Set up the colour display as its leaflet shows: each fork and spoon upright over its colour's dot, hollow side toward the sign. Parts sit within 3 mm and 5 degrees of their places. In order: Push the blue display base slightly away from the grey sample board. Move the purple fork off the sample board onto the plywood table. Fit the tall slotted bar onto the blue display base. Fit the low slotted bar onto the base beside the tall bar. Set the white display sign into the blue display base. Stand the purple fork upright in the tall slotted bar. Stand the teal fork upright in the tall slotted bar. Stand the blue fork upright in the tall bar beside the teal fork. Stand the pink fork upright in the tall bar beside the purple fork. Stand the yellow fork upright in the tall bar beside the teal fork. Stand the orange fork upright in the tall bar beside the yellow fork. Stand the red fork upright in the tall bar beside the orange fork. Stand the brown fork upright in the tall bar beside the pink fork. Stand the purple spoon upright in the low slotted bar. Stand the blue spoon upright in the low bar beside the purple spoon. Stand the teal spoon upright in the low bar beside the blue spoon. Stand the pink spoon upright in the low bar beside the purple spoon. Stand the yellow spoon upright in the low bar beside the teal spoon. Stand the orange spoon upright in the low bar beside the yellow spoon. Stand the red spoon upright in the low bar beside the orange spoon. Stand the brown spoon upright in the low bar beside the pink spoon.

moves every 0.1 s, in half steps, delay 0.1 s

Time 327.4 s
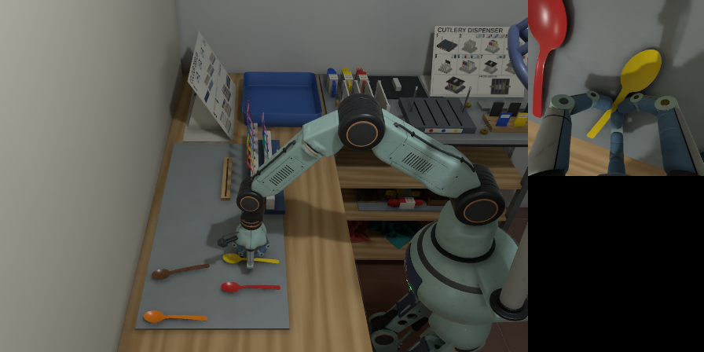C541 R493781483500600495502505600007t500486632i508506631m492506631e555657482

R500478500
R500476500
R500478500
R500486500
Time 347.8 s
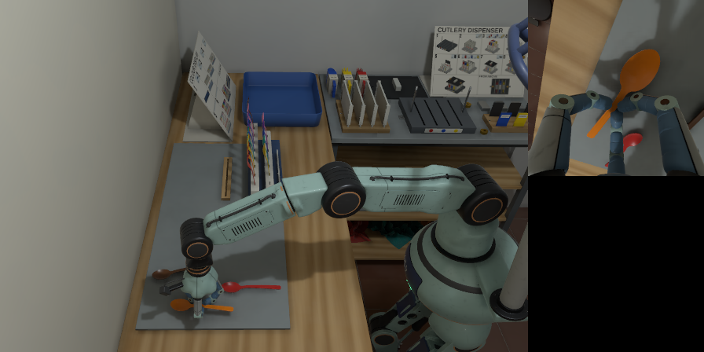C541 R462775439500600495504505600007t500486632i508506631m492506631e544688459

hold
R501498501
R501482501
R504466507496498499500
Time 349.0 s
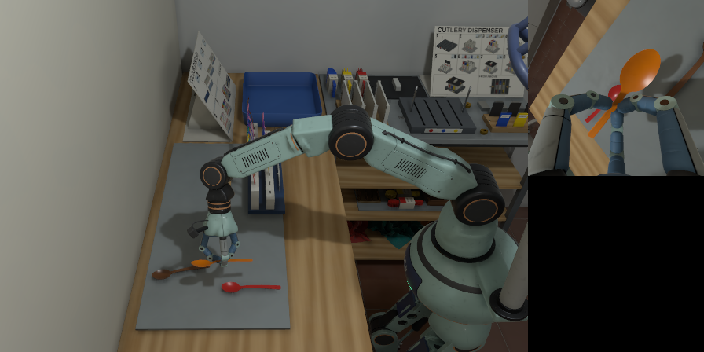C541 R476757464502588452473547584006t500486632i507506631m493506631e552663486

R553462610463492548500
R553464610469498553500
R555468609478504556500
R555472609485512554500
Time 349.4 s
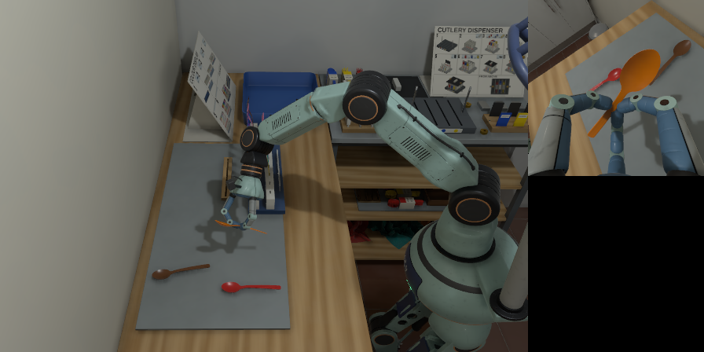C541 R487748487478568430449553567006t500486632i507506631m493506631e563652504

R555474609492520555500
R553478610496528557500
R548480610503536555500
R542480610506544552500i498496498m502495497
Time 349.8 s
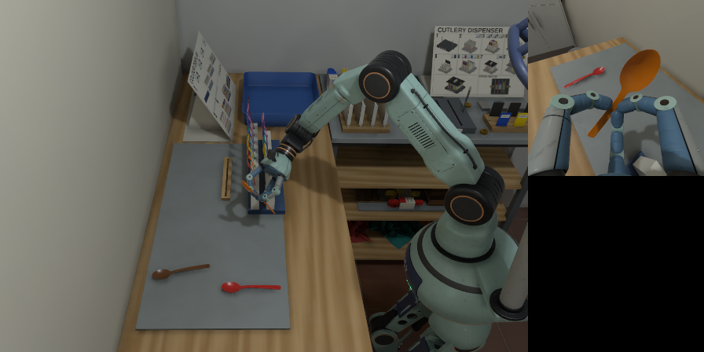C541 R498742511443546432441534573006t500486632i507506631m493506631e575646517

R533482611510552548500
R525486608514556541500
R519492600515552531500i497497497m503497497
R516500586514546524500
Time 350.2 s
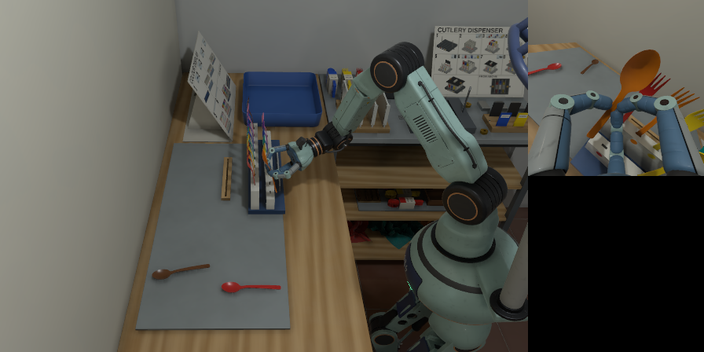C541 R505738533413526458460513591006t500486632i507506631m493506631e584645526

R506512563510534515500
R494522541509522508500
R482526519504512504500
R477524504
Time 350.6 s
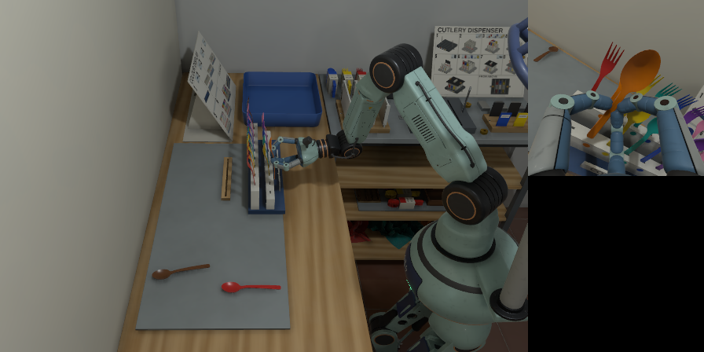C541 R507739552402514489489499599006t500486632i507506630m493506630e583649531

R486516498
hold
hold
hold
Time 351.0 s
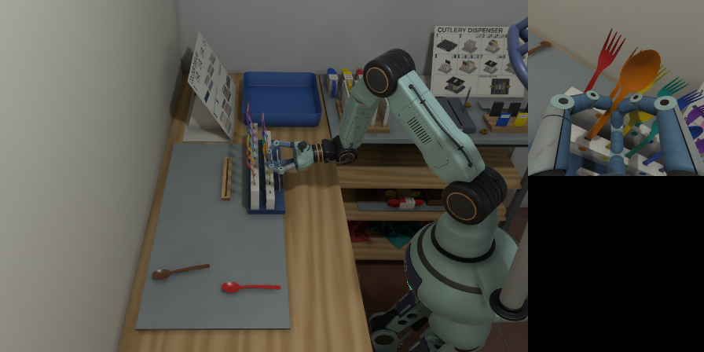C541 R504742552401513492491498600006t500486632i507506630m493506630e581652531

hold
R500502500
R500506500
R500508500
R500506500
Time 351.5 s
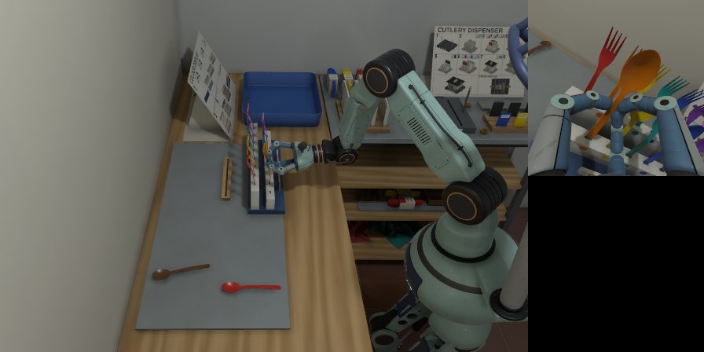C541 R504743552401514492491498600006t500486632i507506630m493506630e581653532

R500504500
R500504500
R500506500
R500506500
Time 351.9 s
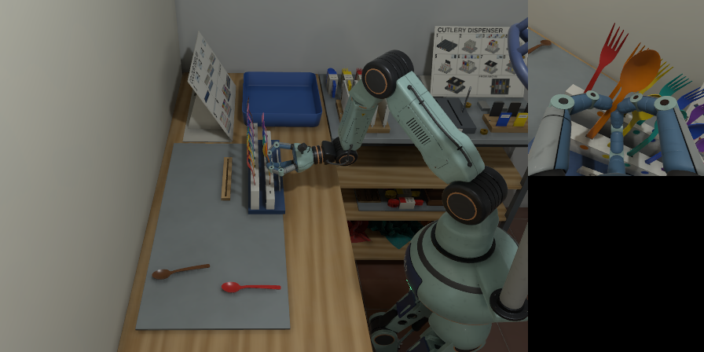C541 R504744552401514492491498600006t500486632i507506630m493506630e580654532

R500504500
R500504500
R500506500
R500510500500498503500
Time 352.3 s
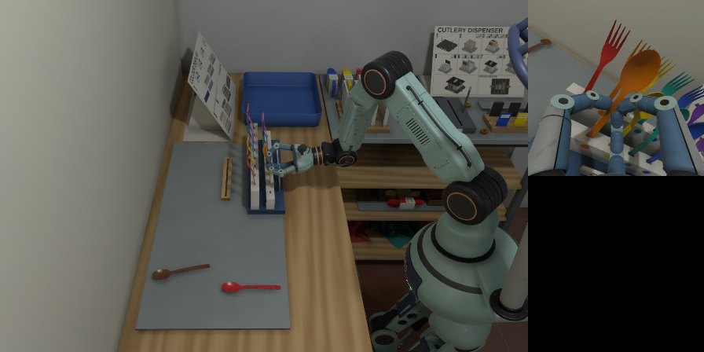C541 R504745552401514492491498600006t500486632i507506630m493506630e580655533

R500512500500496503500
R500512500499496501500
R500512500
R500512500500500500500
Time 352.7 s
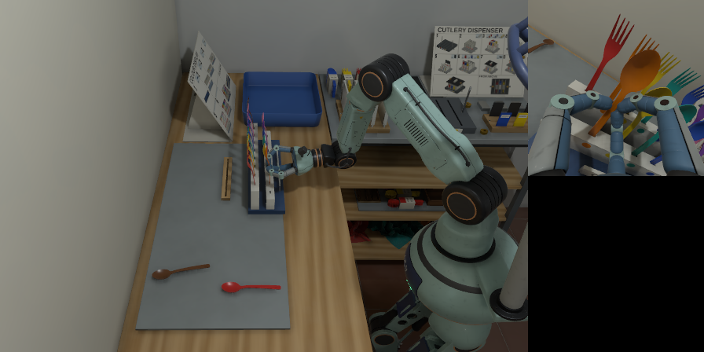C541 R504748552401512489489498599006t500486632i507506630m493506630e579657534

R500510500
R500510500500502500500
R500512500
R500512500500502500500
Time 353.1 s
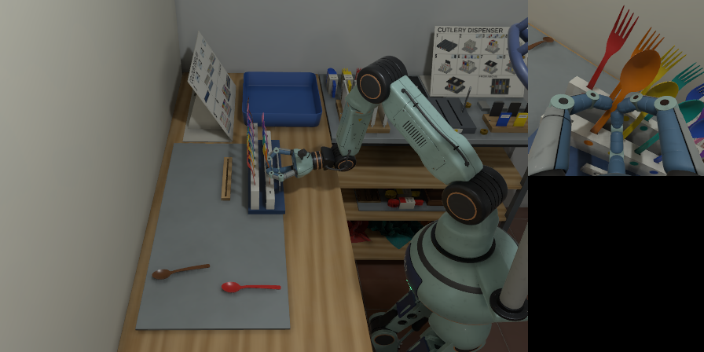C541 R504750552401512490490498599006t500486632i507506630m493506630e578659535

R500512500
R500510500500502500500
R500506500
R501504499
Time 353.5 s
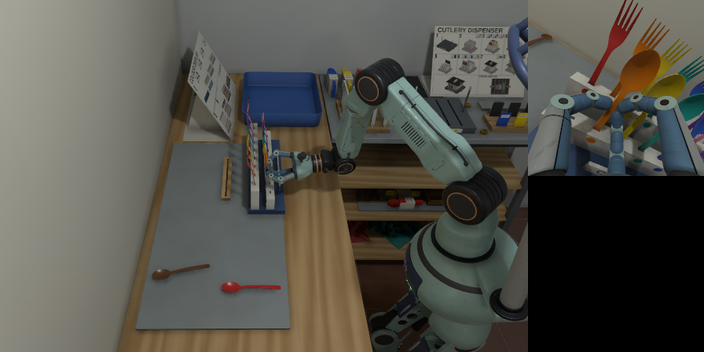C541 R504752552401512491491498600006t500486632i507506630m493506630e577661536

R500504500
R500504500
hold
hold
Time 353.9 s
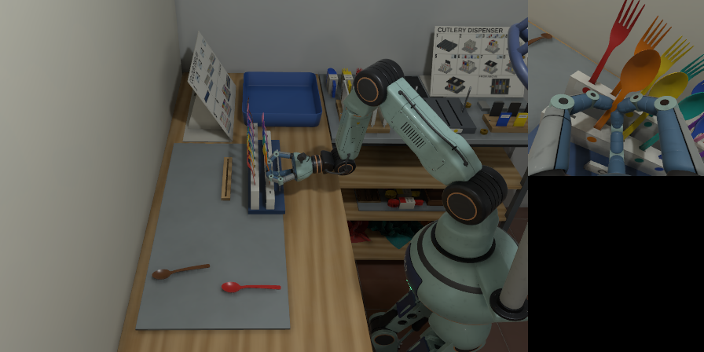C541 R504753552401512491491498600006t500486632i507506630m493506630e577662536

hold
Rt500504498i499498499m501498499
Rt500500499i503500501m497500501
Rt500498500i507502502m493502502
Rt500497500i507502502m493502502
Ri507502501m493502501
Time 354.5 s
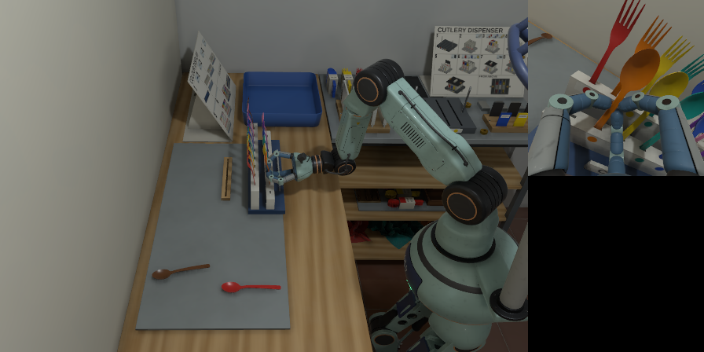C541 R504753552401512491491498600010t500485632i510507631m491507631e577662536

Ri503501501m496501501
Rm499500500
hold
hold
R514498502
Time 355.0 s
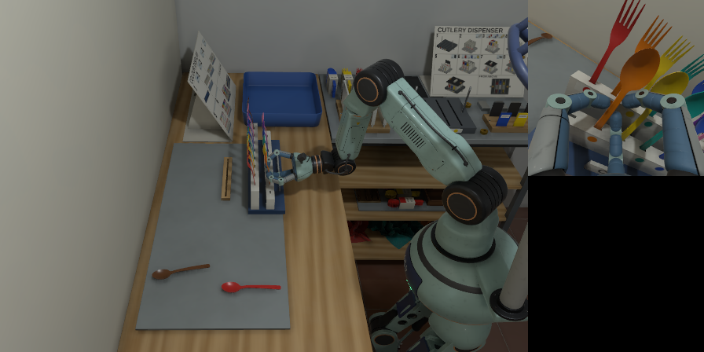C541 R504753552401512491491498600019t500482632i516509633m485508633e577662536

R528496502499498501500
R538494494496494499500
R542492482490488493500
R533492459480478487500
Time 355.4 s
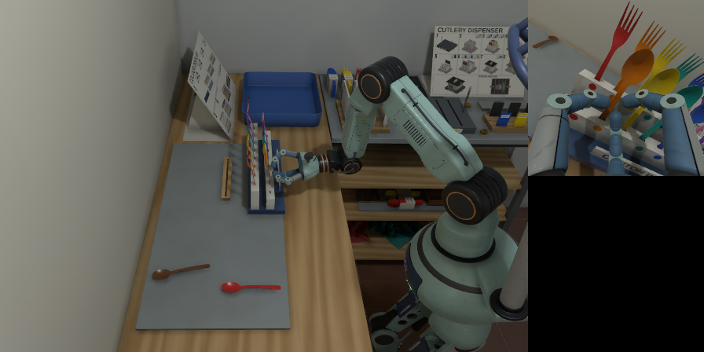C541 R510752551402513488488501599019t500482632i516509633m485508632e579661538

R521496437471468478500t500495500i504502499m496503500
R511502418466458466500
R505506404463452455500t500496500i503502500
R495510403468454446500
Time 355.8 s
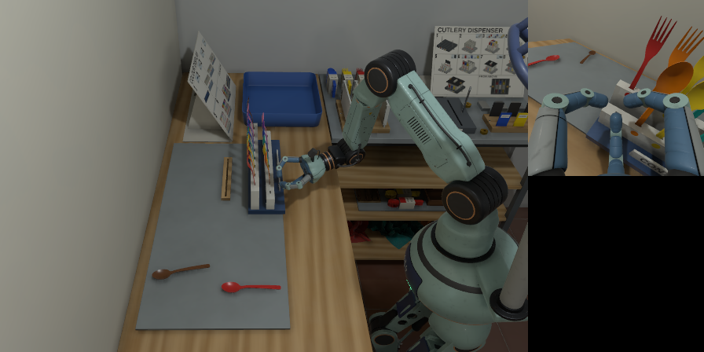C541 R515752535412525460467527590026t500478633i518510632m482511632e582655536

R487512403477456437500
R474514402486462430500
R468516399498468427500
R464516398512474429500
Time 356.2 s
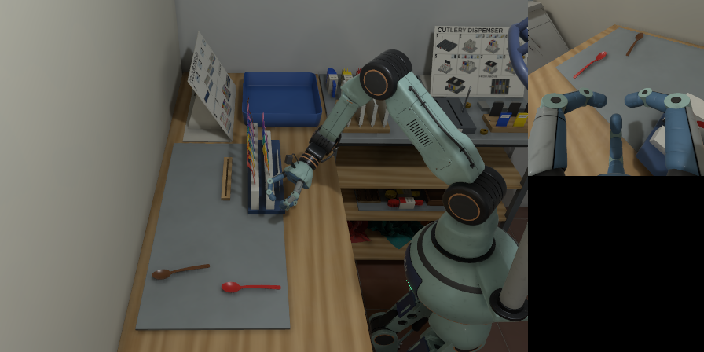C541 R512756513447551432463558572028t500478633i519511633m481511633e577650525

R462516394525478430500
R464516395537488436500
R464516395546496445500
R464516395552502459500
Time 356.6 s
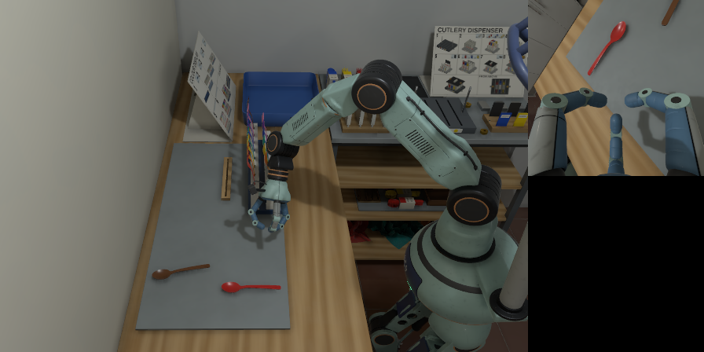C541 R505760491489580442483556581028t500478633i519511633m481511633e567648505

R464520395557506471500
R463520397558508485500
R464522401551510498500
R472528419538510506500
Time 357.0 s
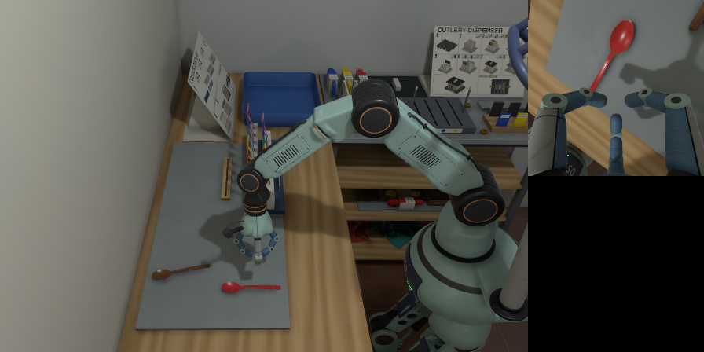C541 R497765469505598479494522597028t500478633i519511633m481511633e561648483

R480536446524506509500
R489540473511502505500
R495536490504502501500
R501524499
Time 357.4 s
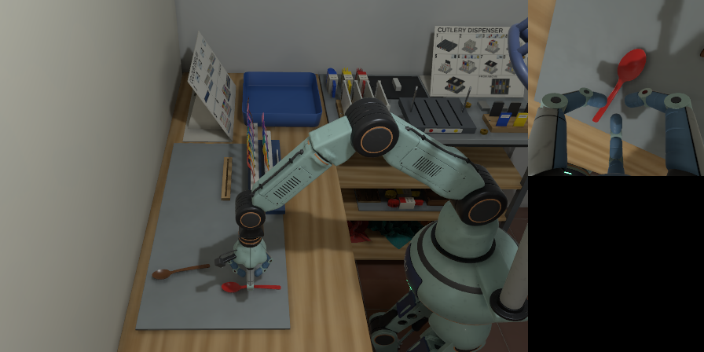C541 R493773459501600495497505600028t500478633i519511633m481511633e558653470

hold
hold
hold
hold
hold
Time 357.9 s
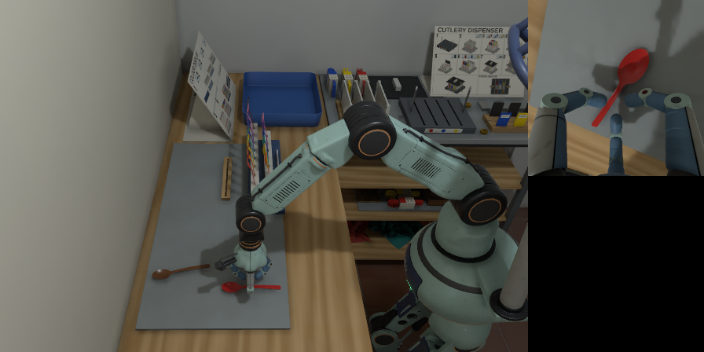C541 R493775459501600495498505600028t500478633i519511633m481511633e557654470

hold
R501510501
R504522501
R504524501
R500518500
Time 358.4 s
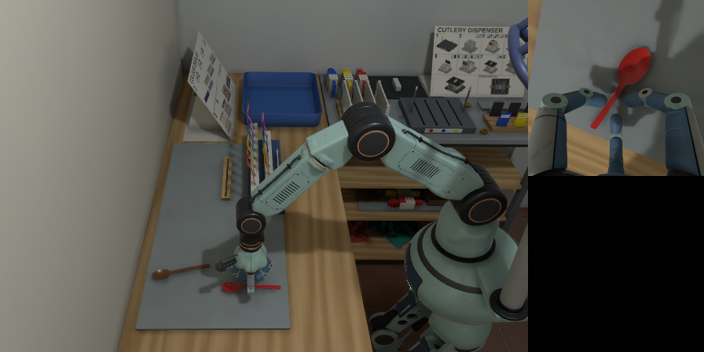C541 R494777460501600495498505600028t500478633i519511633m481511633e556655470

R499514499
R500510500t500506500i495497500m504497500
R500508500
R500506500m504497500
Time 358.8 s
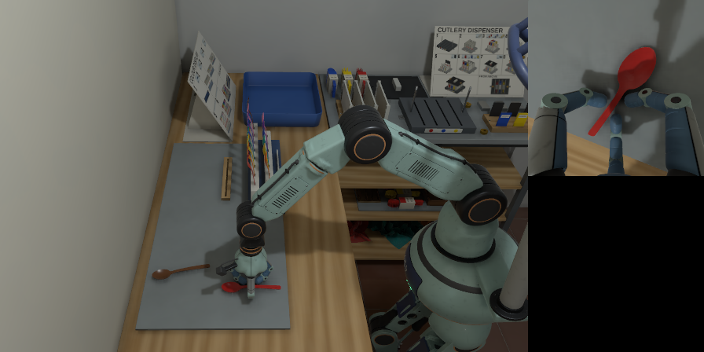C541 R494780459501600495498505600027t500479633i518511633m481511633e555657470

Rt500504500i495497500m504498500
Rt500503500i496498500m504498500
Rt500504500i496498500m504498500
Rt500499500i496498500m504498500
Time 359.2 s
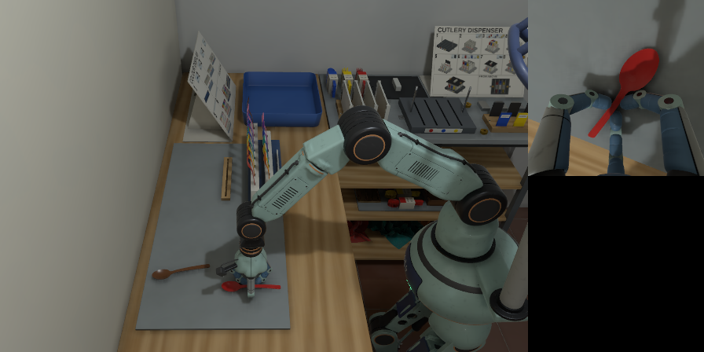C541 R494781459500600495498505600014t500485633i512507633m486508632e555657470

Ri500499500m504497500
Rt500502498i499499499m501499499
Rt500505497i497498498m502498498
Rt500507496i495496496m503497496
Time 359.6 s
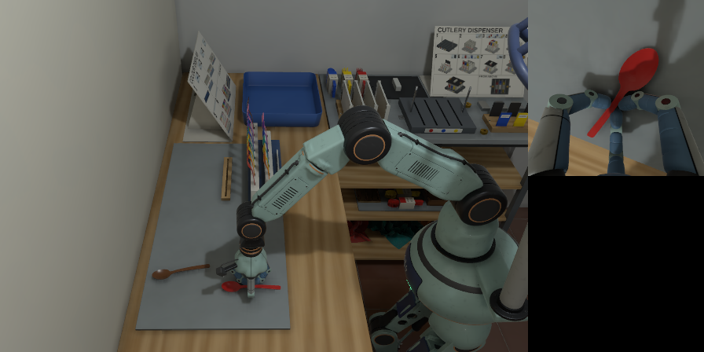C541 R494781460500600495498505600011t500483633i510506633m490506633e555657470

Ri495496496m504497497
Ri496496497
R500496500i497496498
R500490500m502496498
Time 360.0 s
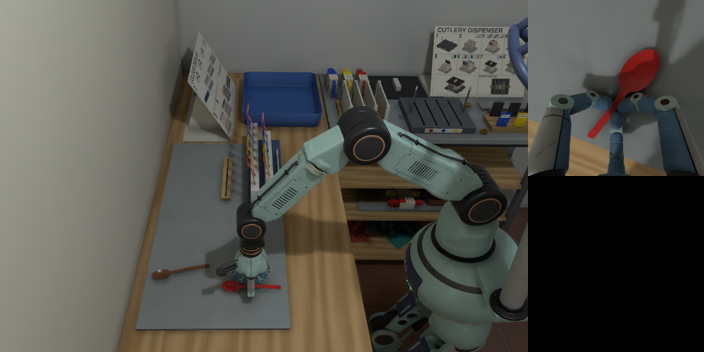C541 R494781459501600495498505600008t500486632i508506631m491506631e555658470

R500484500
R500480500
R500476500
R500476500
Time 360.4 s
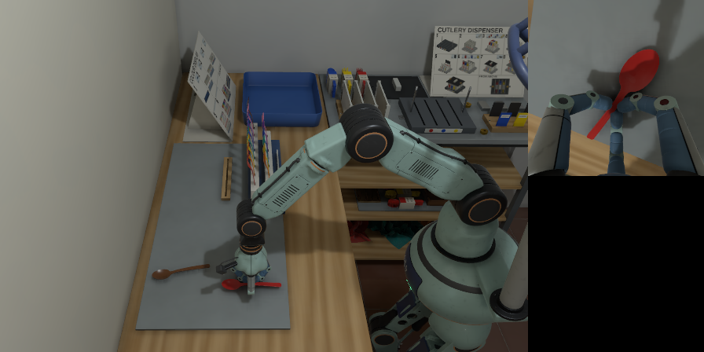C541 R494778459501600495498505600007t500486632i508506631m491506631e556656470

R500486500
hold
Ri499495498m501496499
hold
